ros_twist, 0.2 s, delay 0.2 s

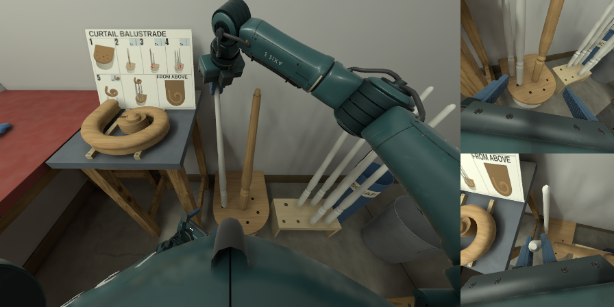R 611 45 812, 47 23 -85, 43 -90 0, 16. L 386 93 360, 72 -50 -48, -57 -82 -1, 110. Base. Head 0 46. Camera 110 0 1037, 70 0 -72, 0 -100 0

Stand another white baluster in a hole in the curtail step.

right_twist: {linear: {x: 0.012, y: 0.010, z: -0.002}, angular: {x: 0.00, y: 0.00, z: 0.02}}
right_gripper: {position: 0.000}
left_twist: {linear: {x: 0.000, y: 0.000, z: 0.000}, angular: {x: 0.00, y: 0.00, z: 0.00}}
left_gripper: {position: 0.110}
cmd_vel: {linear: {x: 0.000, y: 0.000}, angular: {z: 0.00}}
head: {pan: 0.00, tilt: 0.00}
